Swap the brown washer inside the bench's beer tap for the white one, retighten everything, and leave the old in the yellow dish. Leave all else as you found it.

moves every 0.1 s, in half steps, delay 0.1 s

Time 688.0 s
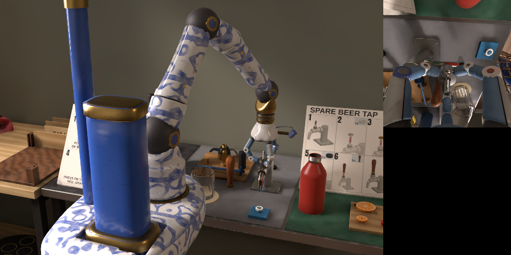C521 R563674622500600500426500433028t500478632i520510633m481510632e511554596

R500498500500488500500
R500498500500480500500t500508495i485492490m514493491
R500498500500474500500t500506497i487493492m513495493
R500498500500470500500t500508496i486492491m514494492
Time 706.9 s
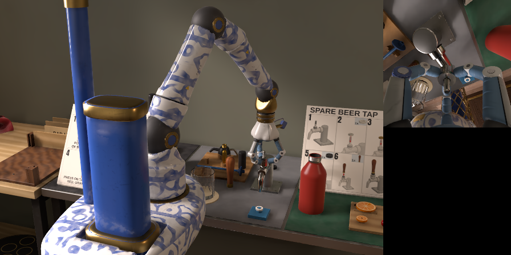C521 R563673622500600500525500403028t500477631i518511631m480510631e515553589

R500498500500390502500
R500498500500390502500
R500498500502390502500
R500498500502390500500
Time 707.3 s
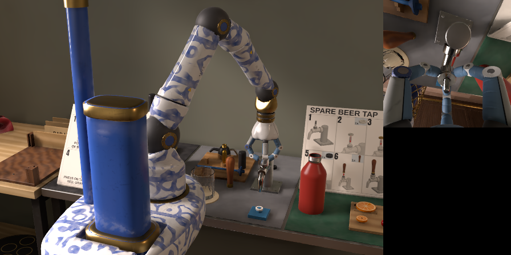C521 R563673622500600500587500450028t500477632i518511632m481510632e518553585

R500498500500390500500e519502475
R500498500500392500500
R500498500500392500500
R500496500500392500500
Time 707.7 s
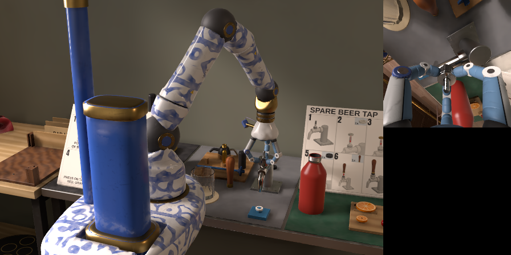C521 R563673622500600500593500537028t500477632i519511632m481510632e523554579

R500496500500390502500
R500498498500390502500
R500498498500390500500
R500498498500390500500e521508471
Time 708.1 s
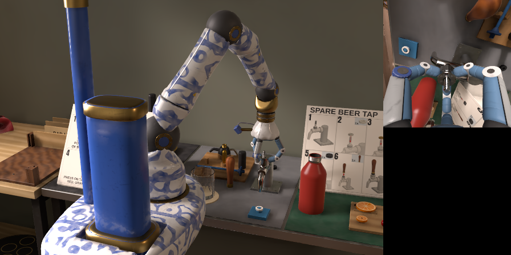C521 R563673622500600500548500588028t500477632i519511632m481510632e525555576

R500498500500390500500
R502496500502392500500i493495496m508498496
R500496500500390500500
R500498498500390502500
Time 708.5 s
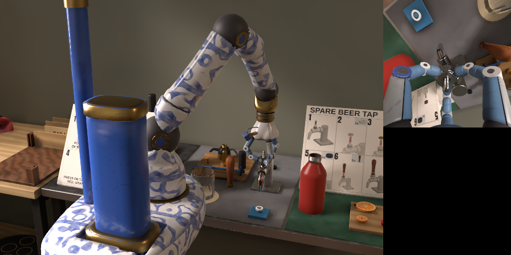C521 R563673622500600500470500595028t500477632i519511632m481511632e529556571

R502498498500390502500e526518468
R502498500500390500500
R502496500500390500500i493494495
R500498500500390500500
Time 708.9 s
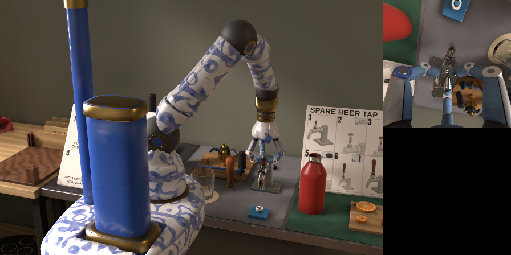C521 R563672622500600500407500536028t500478632i519511632m481511632e536561564

R500498500502390500500e528524466
R502496500502392502500
R502496500500390502500
R502498500500390500500
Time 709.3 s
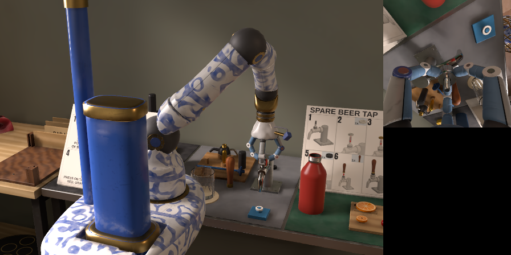C521 R563672622500600500409500459028t500478632i519511632m481512632e541566557

R500498500500390500500
R500498500500398500500
R500498500500436500500e518522481
R500500500500474500500i492495495
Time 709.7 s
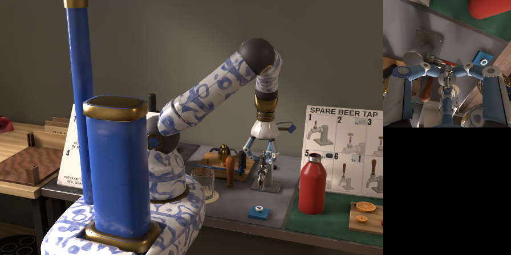C521 R563672622500600500455500411028t500478632i519510632m481512632e545570554

hold
R500500500
R500500500500500500500i492497496m507496496
hold
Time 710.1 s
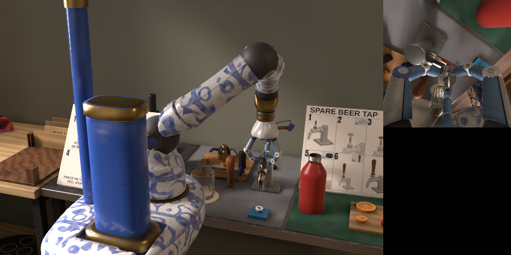C521 R563672622500600500466500406028t500478632i519510632m481512632e546572552

hold
hold
R500498500500502500500i494497497m507497497
R500498500500506500500t500502499i497499499m503499499
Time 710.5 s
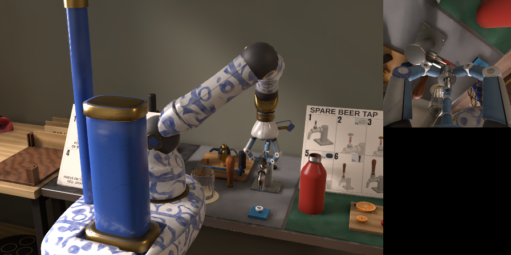C521 R563672622500600500466500406028t500478632i519511632m481511632e546572552

R500500500500510500500t500499500i501500500m499500500
R500500500500518500500m499501500
R500500500500546500500t500498500i501501500m499501500
R500500500500574500500t500497500i502501500m498501500
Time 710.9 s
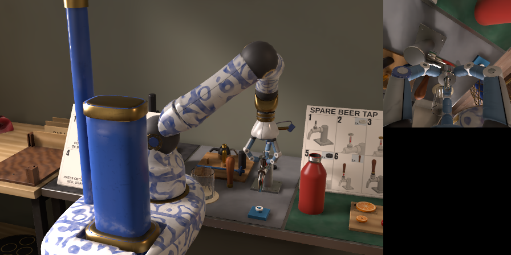C521 R563672622500600500455500410031t500476632i520511632m479512632e545570554

R500500500500590500500t500496500i503502500m497502500
R500500500500592500500
R500500500500594500500i502502500
R500500500500588500500t500504501i498499500m502498500e482482519
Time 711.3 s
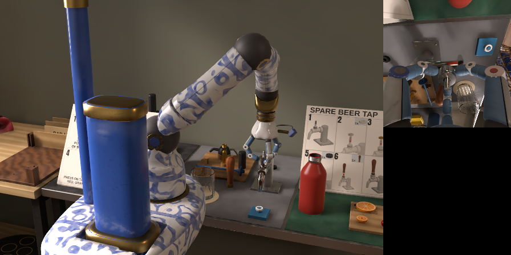C521 R563672622500600500415500448037t500473632i523513632m477513632e541566557

R500500500500568500500t500506501i496498500m504497500
R500500500500544500500
R500500500500524500500t500504500i496498500m504498500
R500500500500510500500t500499499i499499499m501499499
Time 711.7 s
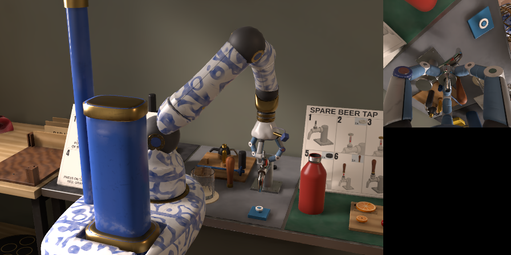C521 R563672622500600500400500496031t500477633i521512632m479512632e538563561

R500500500t500502498i495497497m505497497
R500500500500496500500t500504497i492496495m508495495
R500498500500486500500t500506497i491496495m509495495
R500496500500470500500t500505497i492496496m508496496
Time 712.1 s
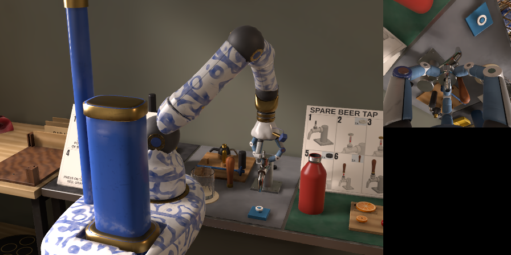C521 R563672622500600500400500499029t500477632i520511632m480511632e538563561

R500498500500442500500
R500500500500416500500
R500500500500404500500
R500498500500400500500t500504498e527530472
